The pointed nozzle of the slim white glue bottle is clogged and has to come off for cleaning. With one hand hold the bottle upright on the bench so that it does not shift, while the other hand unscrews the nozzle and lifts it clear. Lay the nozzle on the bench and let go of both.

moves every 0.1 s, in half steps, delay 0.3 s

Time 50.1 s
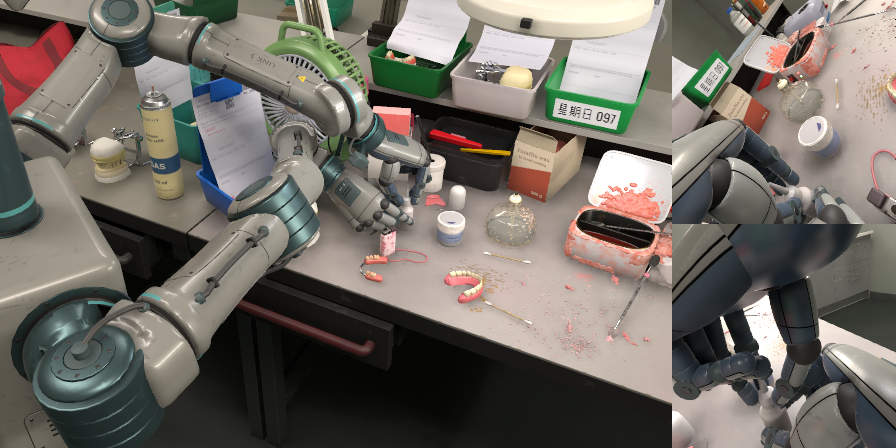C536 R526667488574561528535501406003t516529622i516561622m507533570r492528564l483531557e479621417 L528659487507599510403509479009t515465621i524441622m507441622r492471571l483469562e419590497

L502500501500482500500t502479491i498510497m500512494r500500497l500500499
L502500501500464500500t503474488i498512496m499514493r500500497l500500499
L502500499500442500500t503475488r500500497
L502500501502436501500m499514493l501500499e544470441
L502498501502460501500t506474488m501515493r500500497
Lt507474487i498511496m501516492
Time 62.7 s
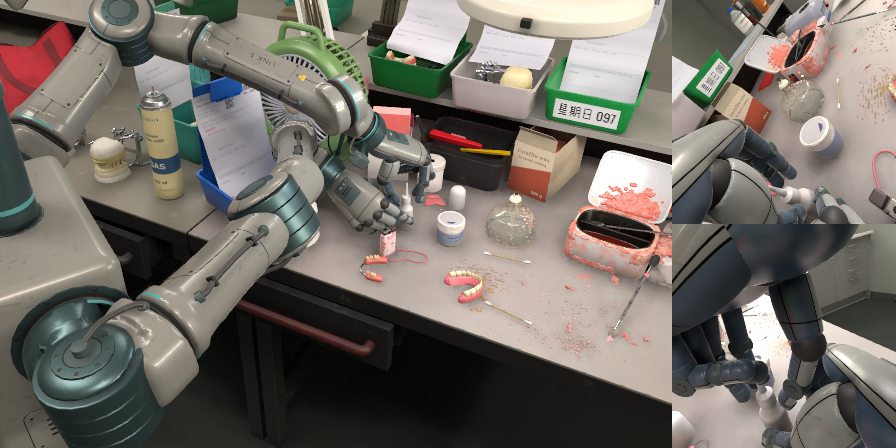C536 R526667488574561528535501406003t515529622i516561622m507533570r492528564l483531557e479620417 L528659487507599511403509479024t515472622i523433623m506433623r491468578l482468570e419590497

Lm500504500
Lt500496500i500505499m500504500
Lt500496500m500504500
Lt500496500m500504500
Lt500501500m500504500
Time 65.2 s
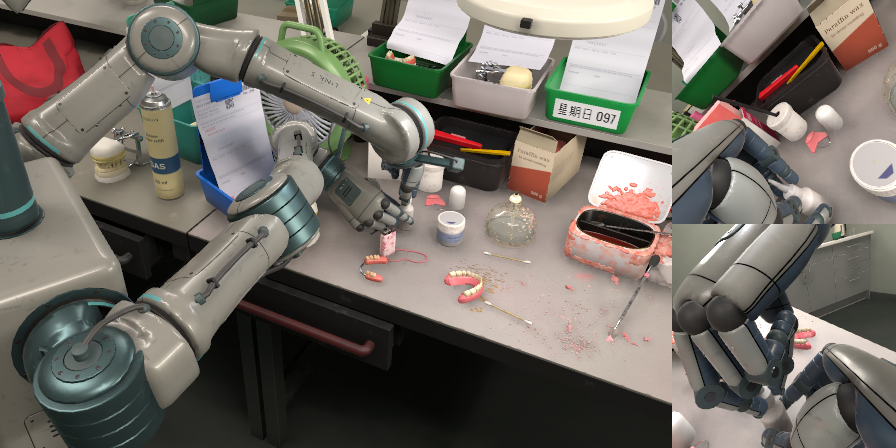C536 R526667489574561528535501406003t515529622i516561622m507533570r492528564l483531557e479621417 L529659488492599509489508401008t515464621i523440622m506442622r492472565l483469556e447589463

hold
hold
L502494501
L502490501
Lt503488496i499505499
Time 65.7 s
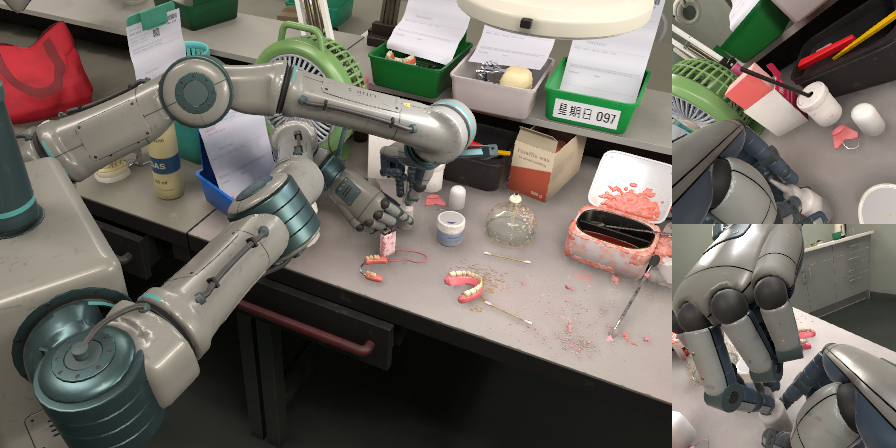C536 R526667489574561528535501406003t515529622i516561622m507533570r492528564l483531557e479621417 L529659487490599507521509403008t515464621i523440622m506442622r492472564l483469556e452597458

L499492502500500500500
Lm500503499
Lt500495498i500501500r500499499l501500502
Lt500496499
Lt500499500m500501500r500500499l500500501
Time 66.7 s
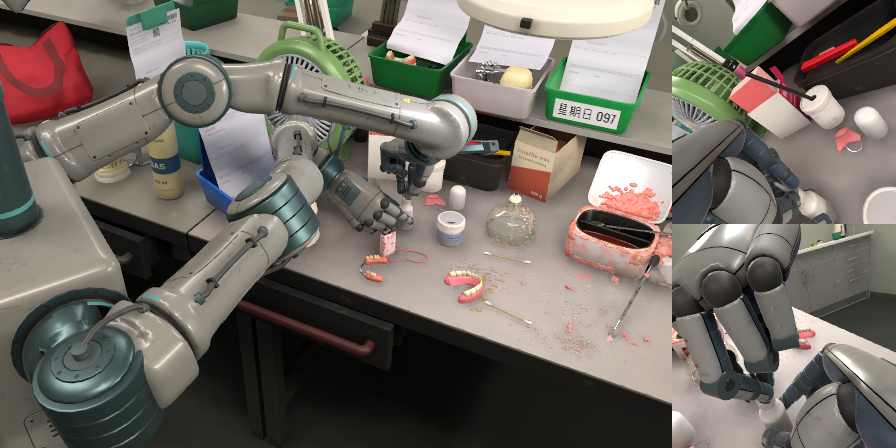C536 R526667489574561528535501406003t515529622i516561622m507533570r492528564l483531557e479621417 L529657488490599507521509403000t516460620i523444621m506445621r492471565l483469556e452597458

Lt500513501i501495500l500499510
Lt500506501m500497501l500500505
Lt500501500m500498500r500499503l500500506
Lt500498500r500499503l500500504
L502504501r500499503l500500504
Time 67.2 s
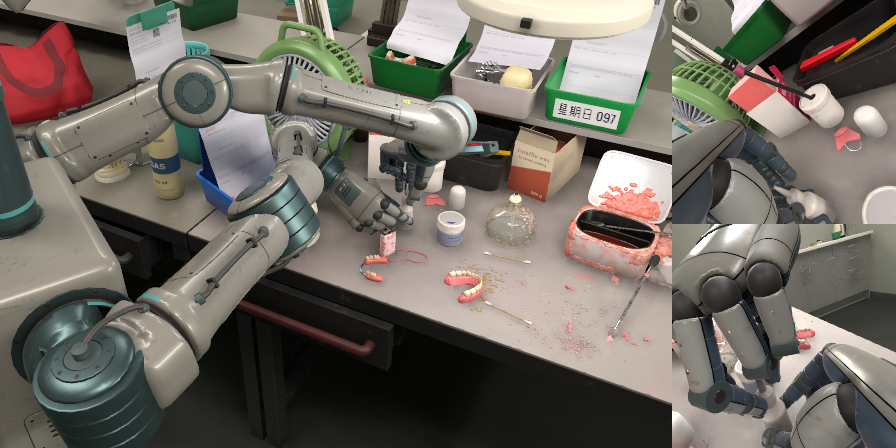C536 R526667488574561528535501406003t515529622i516561622m507533570r492528564l483531557e479621417 L529658488490599507521509403022t515472622i523434623m506435622r492471572l483469562e452597458

L502508501500506500500t500498500r500499502e497496512
L500508500500534500500l500499502e474460528
Rt506540479 L498504501500564500500r500500501e449430545
L496498499498586499500
L499500498498598499500l500499501e422442577
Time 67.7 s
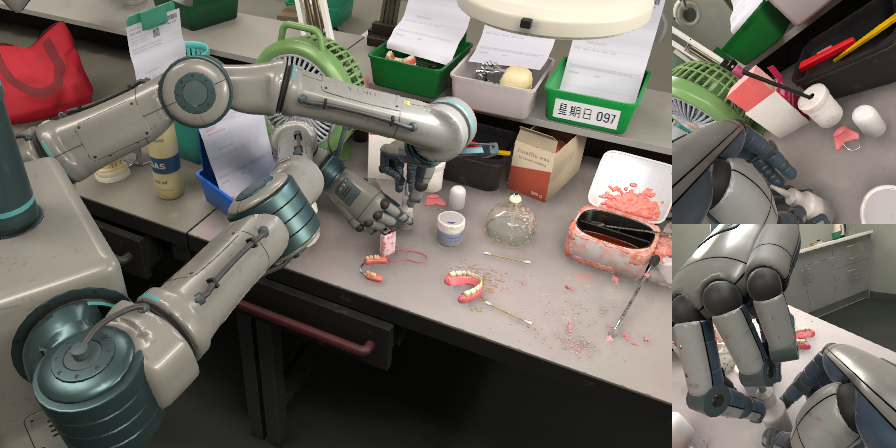C536 R526667488574561528535501406003t515529622i516561622m507533570r492528564l483531557e479620417 L529658488490599507519509402024t515473622i524433623m506433623r491469577l482469568e452597458

L499502498498604499500l500499501
L499502498498606499500l500499501e416492602
L499500498498602499500
L498502501499596498500e427538597
L497502503499582498500
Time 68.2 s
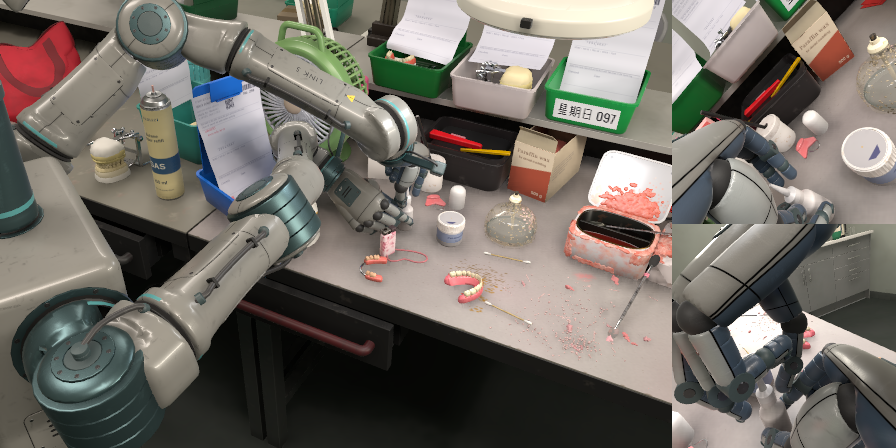C536 R526667488574561528535501406003t516529622i516561622m507533570r492528564l483531557e479620417 L529659488497599512445509417024t515472622i524433623m506433623r491469579l482468570e435582475

L497502503498548499500
hold
L502500501
L501500502500500500500
hold
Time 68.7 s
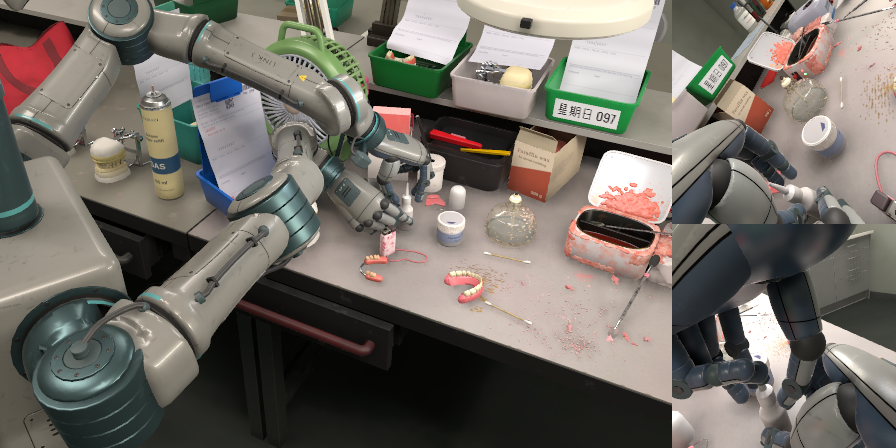C536 R526667489574561528535501406003t516529622i516561622m507533570r492528564l483531557e479620417 L528659487506599511403508479024t515472622i524433623m506433623r491469579l482468570e419589496

hold
Lt500496500i500503500m500504500
hold
Lt500496500i500503500m500504500
Lt500496500i500503500m500504500
Li500503500m500504500
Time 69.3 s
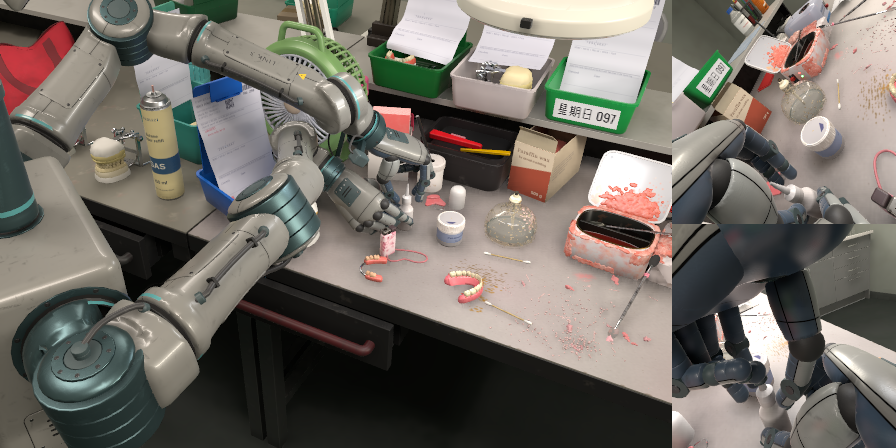C536 R526667488574561528535501406003t516529622i516561622m507533570r492528564l483531557e479621417 L528658487506599511403509479022t515471622i524434623m506434623r491469579l482468570e419589496

Lt500496500i500503499m500504500
Lt500496500i500504499m500504500
Lt500501500
Lt500499500i500497501m501500500
Lt500494498i499498501m500502499r500500498
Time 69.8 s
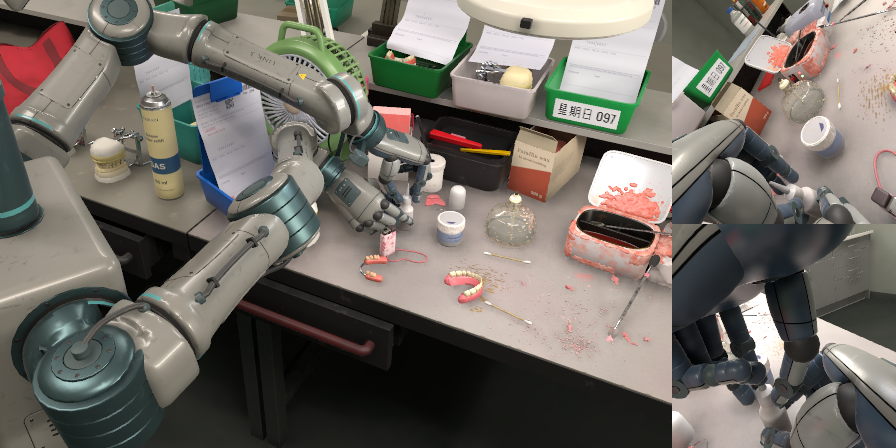C536 R526667488574561528535501406003t516529622i516561622m507533570r492528564l483531557e479621417 L528658487506599510403509479011t515466622i524439623m506440623r491469579l482468570e419589496

Lt501488496i499501500m500504498r500501496l501501497
Lt501490496l501501496
Lt501494498r500501496
L502502501t501494498m500505498r500501496l501501496
Lt501492497i500503499r500501496l501500496
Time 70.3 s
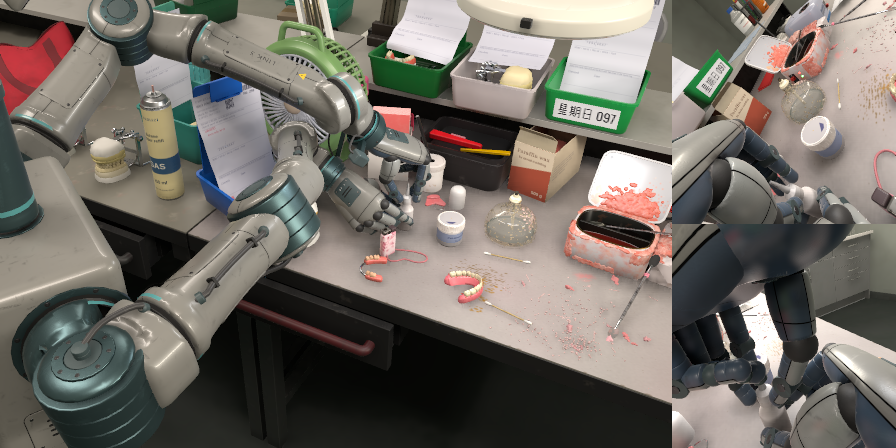C536 R526667488574561528535501406003t516529622i516561622m507533570r492528564l483531557e479621417 L528658487506599511403508479009t515464622i523438623m506441623r492469577l482468568e419589496

Rt503540479 Lt501491497m500505498r500501496
L500502500500492500500r500501496l501500496
L502502499500462500500r500501496l501500496e523476469
L504500499500432500500t501490497m499506498r500501496
L504500499500418500500r500501496l500500497
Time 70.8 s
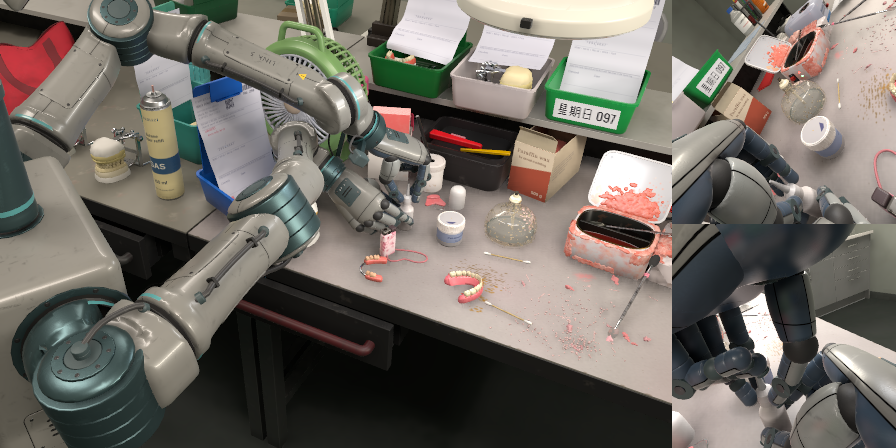C536 R526667488574561528535501406003t516529622i516561622m507533570r492528564l483531557e479621417 L528659487506599510403509478008t515464622i524439622m507442623r492471572l483469563e419589496

L504498499500414500500t502489496i499503499r500500496e563476417
L504498501502416501500t502488495i499504499m500506497r500500496
L503500503502416501500t501487495i499505499m500507497e568510421
L503500503502414501500r500500497
L503500503502414501500
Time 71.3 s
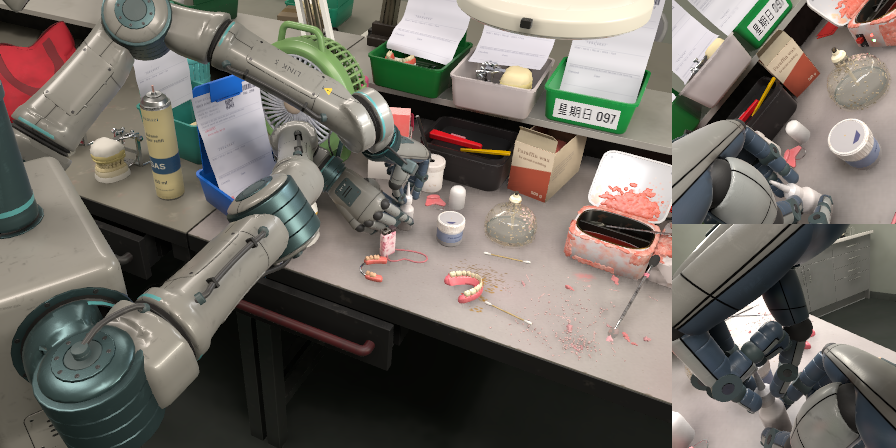C536 R526667488574561528535501406003t516529622i516561622m507533570r492528564l483531557e479621417 L528659487498599511442508419008t516463622i524439622m506443623r492472566l483469557e434581477

L503498503501416502500e567568439
L503498503501424502500
L501500502501454502500
L501502498
L500502500500498500500
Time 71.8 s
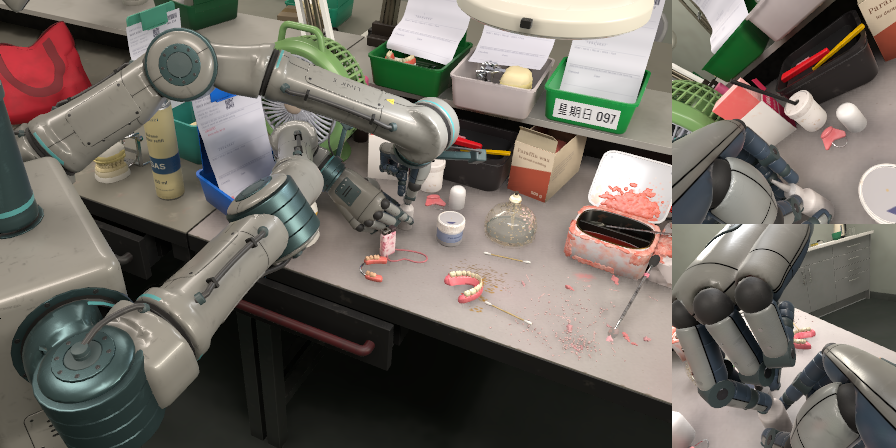C536 R526667488574561528535501406003t516529622i516561622m507533570r492528564l483531557e479621417 L529658488491599507509508401007t516463621i524439622m506443622r492472565l483469557e448590462

hold
L502498501
L500492500
L499482502
L499470502
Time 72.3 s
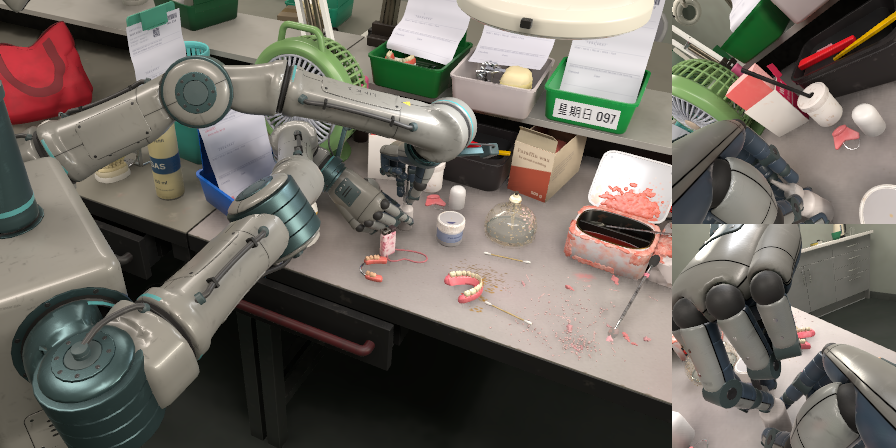C536 R526667488574561528535501406003t516529622i516561622m507533570r492528564l483531557e479621417 L529658487490599506521508403007t516463621i524439622m506443623r492472564l483469557e453598458

L498458506
L496450514
L493452527
L490472545t499488496
L489494557e492498531
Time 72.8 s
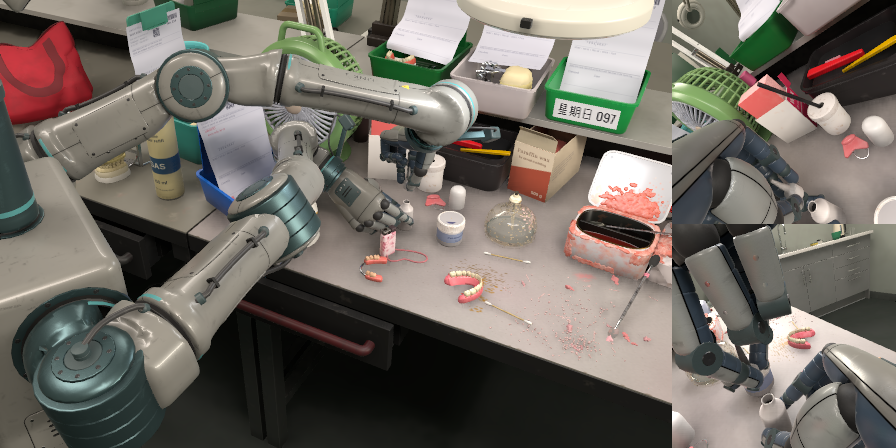C536 R526667488574561528535501406003t515529622i516561622m507533570r492528564l483531557e479621417 L529651488490599507521509403007t516463621i524439622m506443623r492472564l483469557e452595458

L491518558e493508533
L494532554e496514530
L494544548
L495552542
L498556531
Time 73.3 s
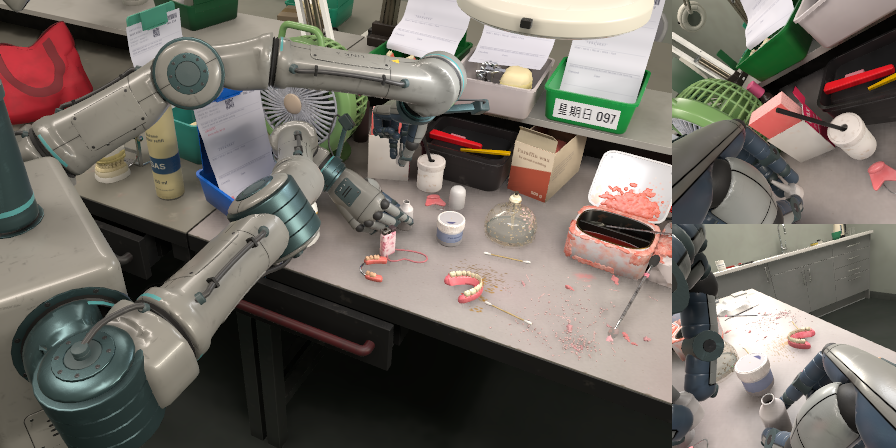C536 R526667488574561528535501406003t516529622i516561622m507533570r492528564l483531557e479621417 L526648501490599506521508403007t516463622i524439622m506443623r492472564l483469557e449594463

L498560522
L498554514
L500546508
L501536504
L502526501
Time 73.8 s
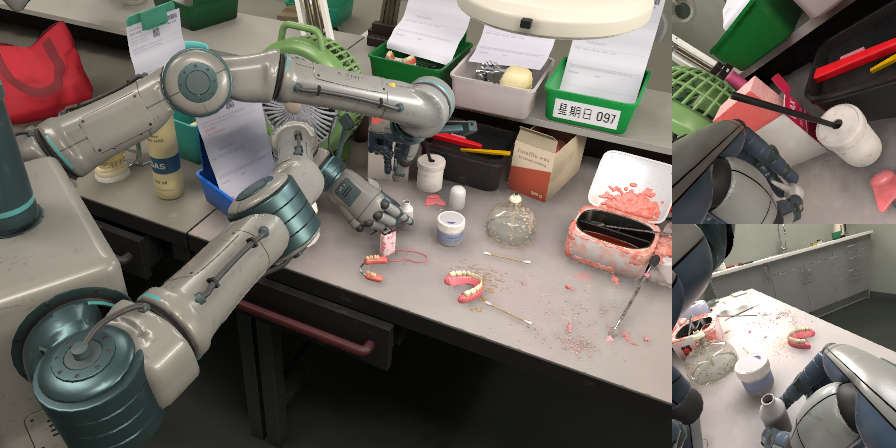C536 R526667488574561528535501406003t516529622i516561622m507533570r492528564l483531557e479620417 L525663510490599506521508403007t516463622i524439622m506443623r492472564l483469557e450600469

L500512500
L500504500
hold
hold
hold
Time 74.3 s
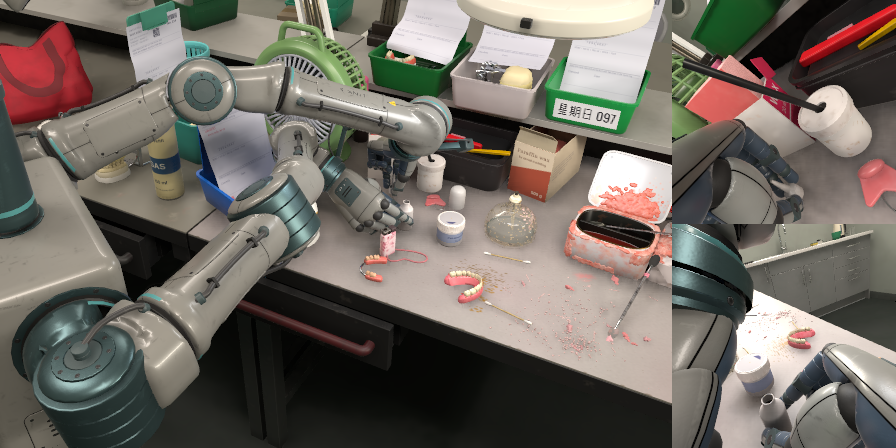C536 R526667488574561528535501406003t515529622i516561622m507533570r492528564l483531557e479621417 L525669510490599506521508403007t516463622i524439622m506443623r492472564l483469557e451602469

hold
L500508500
L500514500
L502516501
L501512502e500510506
L499510502
hold
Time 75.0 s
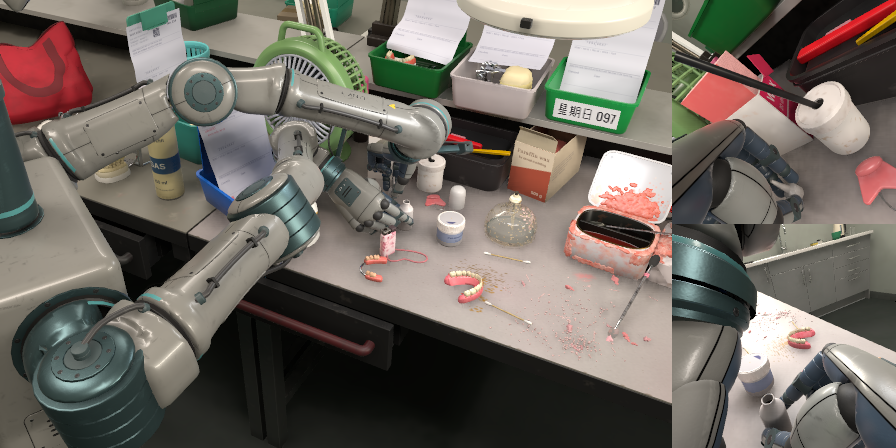C536 R526667488574561528535501406003t516529622i516561622m507533570r492528564l483531557e479621417 L525671510490599506521508403007t516463622i524439622m506443623r492472564l483469557e451603469

L502504501
L502504501
hold
hold
Re505510497
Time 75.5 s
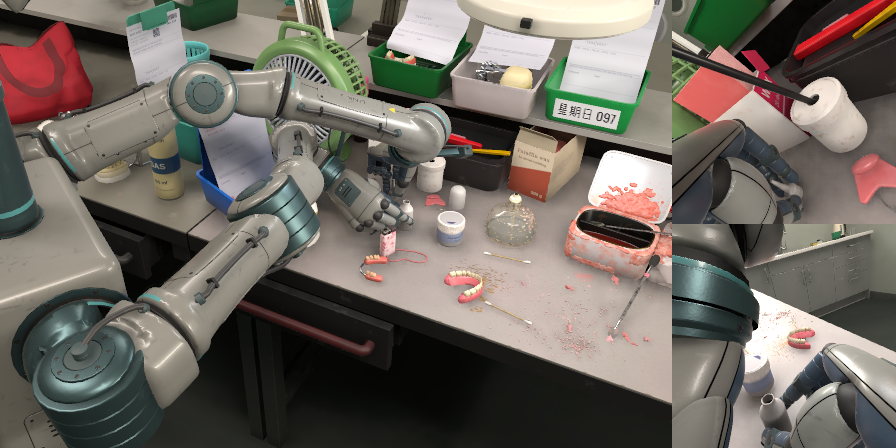C536 R526667488574561528535501406003t516529622i516561622m507533570r492528564l483531557e479621417 L525672511490599506521508403007t516463622i524439622m506443623r492472564l483469557e451604470

Re509520496
Re509522496
R502506499e507522496 Le500500500
Re505522497
Rt502530487i505472489e505522497 Lt500492497i499503499m500505497
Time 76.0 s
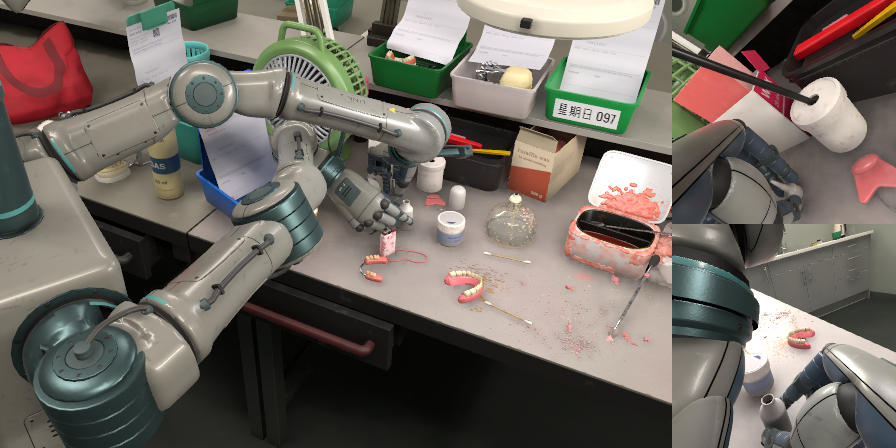C536 R526667488574561528535501406003t516529622i516561622m507533570r492528564l483531557e481623416 L525672511490599506521508403007t515463622i524439622m506443623r492472564l483469557e451604470

R502504499t500509497i501492498r500500499l500500501 L500502500t500498499i500501500m500502499r500500499e500502500
R502502499t500499500i500501500r500500501l500500501e501510498 L500500500t500501500i500499500m500499500r500500501e501494502
Rt499497500i499503501r499500500l501500500 Lt500504500i500497500m500497500r499500500
R500502500t500495500i500504501m500500501r500500501l500500501 Lt500506500i500493500m500493500r500500501l500500501
Rt499489499i499513500m500502505r500500503l500500502 Lt499511500i500489500m500488500r500500503l500500502
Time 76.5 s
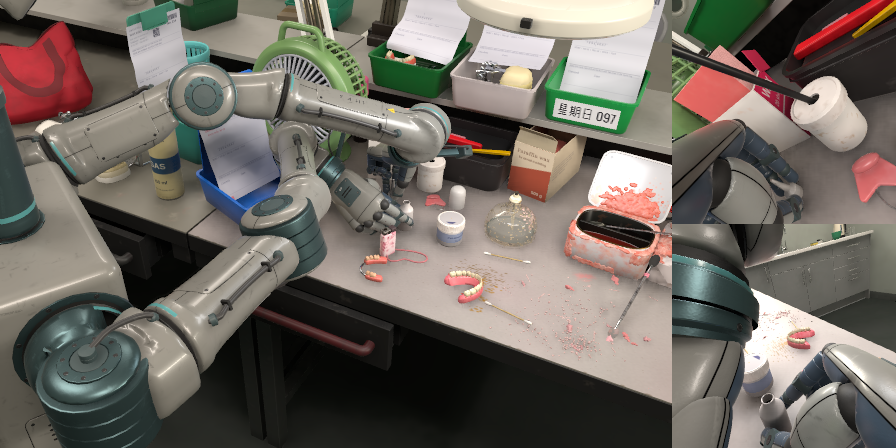C536 R526667488574561528535501406005t516528622i516563622m507533570r492528565l483531557e482627415 L525672511490599506521508403009t516464622i524438623m507442623r492472565l483469557e451604470

Rt499492499m500501510r500503507l499501509 Lt499512500i500493500m500491500r500497507l500500509
Rt500496500i500508500m500500510r499502508l500500507 Lt499511500i500499500m500495500r499498508l500500506
Ri500502500m500502509l500501509 L500498500l499499509
Rr499500505l500501506 L500490500t500505501m500501500r499500505
R498498499t500501500m499503505r500501503l500501506 L500476500t500500501r500499503l500499506
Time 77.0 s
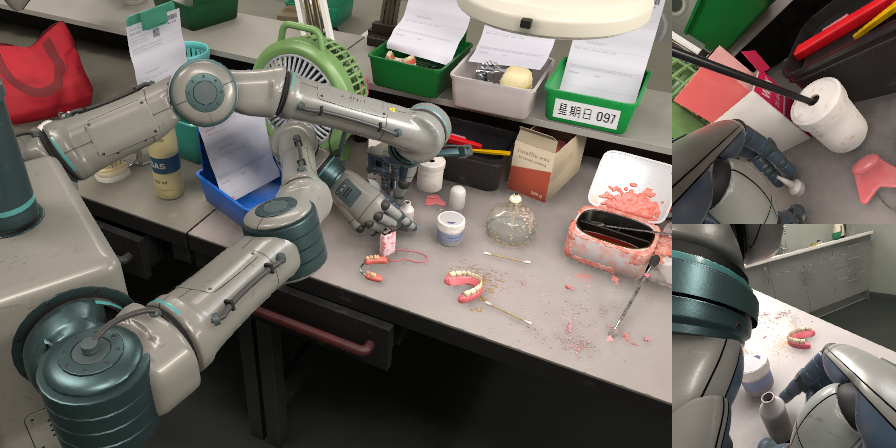C536 R526667488574561528535501406021t515518622i515575623m507534577r492529570l483531561e482627415 L525672511490599506521508403029t515473621i524429623m507430623r492471570l483469562e451604470

R492490498r500501503l500501502 L501462498t500496500r500499503
R485480494l500501502 L503450497t500495500
R477470492t500501500m500500502l500501502 L502438494l500499502
R471460491 L502430492
R466448489 L503428488
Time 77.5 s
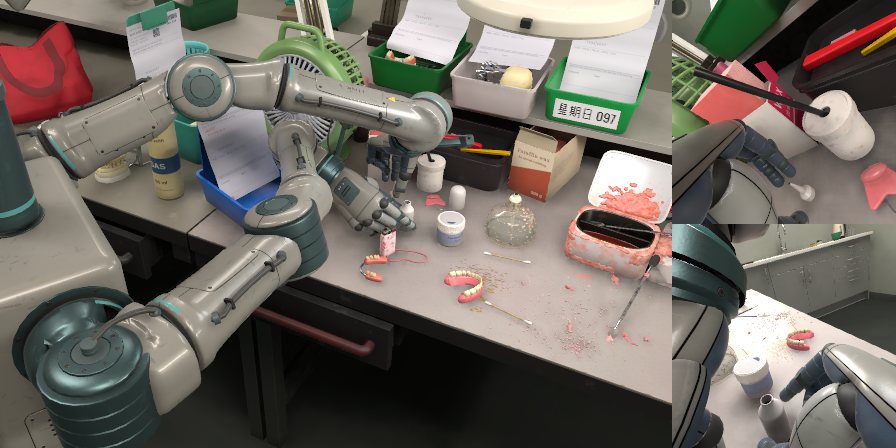C536 R525666488574561528535501406022t515519622i515575623m506536585r491531578l482532569e483626415 L525666510490599506521508403031t515477622i524431623m507431623r491469578l482468569e450601470

R464440489 L504430485
R468440490 L504438485
R470444490 L506452485
R475454492 L505464489
R481466495 L502476492
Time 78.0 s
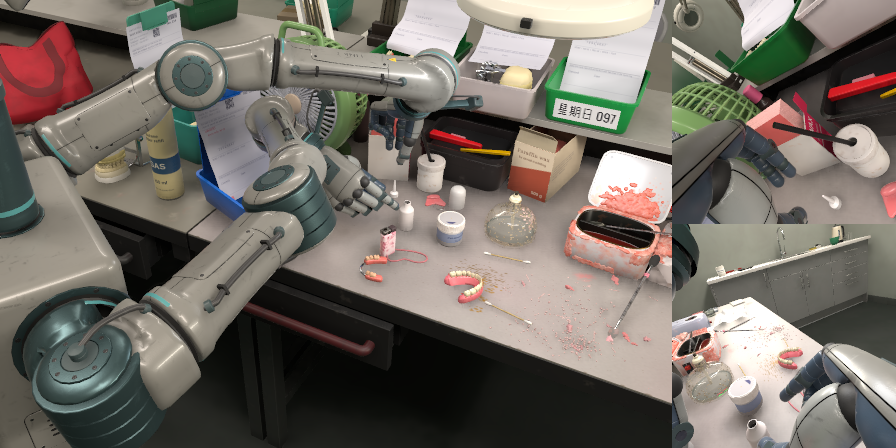C536 R515652484574561528535501406021t515520622i515575623m506536587r491531579l482532570e484612412 L526646507490599506521508403028t515474622i524431623m507431623r491469578l482468570e449595465

R485478496 L501488496
R488486497 L501496498
hold
hold
hold
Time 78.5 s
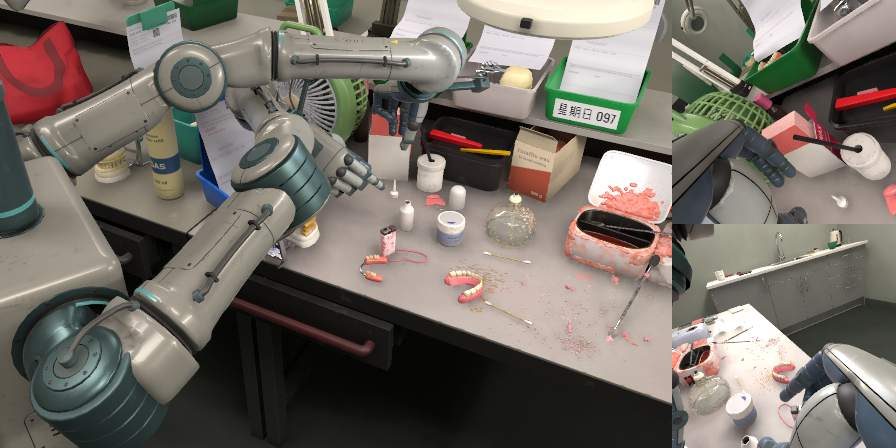C536 R510643483574561528535501406021t515520622i515575623m506536587r491531579l482532570e482604411 L527640505490599506521508403028t515474622i524431623m507431623r491469578l482468570e450595463

hold
hold
hold
hold
hold
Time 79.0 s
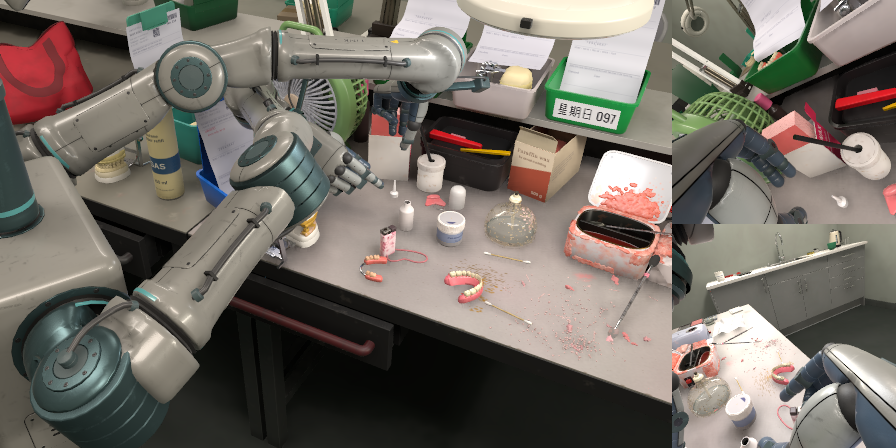C536 R510643483574561528535500406021t515520622i515575623m506536587r491531579l482532570e482604411 L527640505490599506521508403028t515474622i524431623m507431623r491469578l482468570e450595463

hold
hold
hold
hold
hold
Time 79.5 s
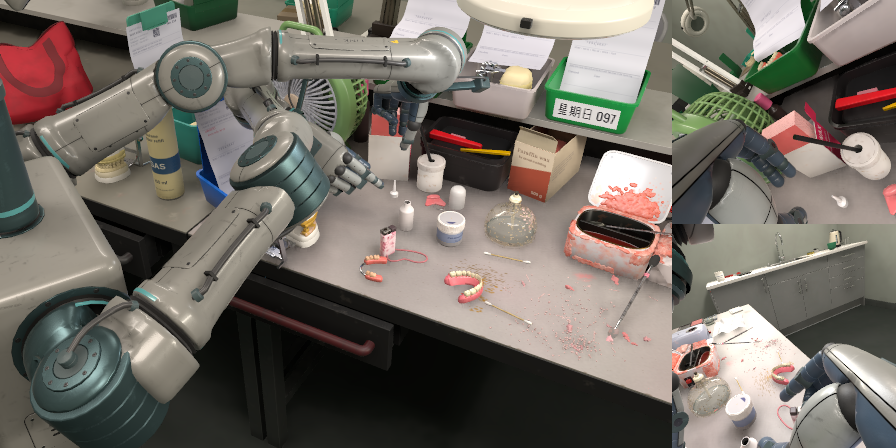C536 R510643483574561528535500406021t515520622i515575623m506536587r491531579l482532570e482604411 L527640505490599506521508403028t515474622i524431623m507431623r491469578l482468570e450595463

done
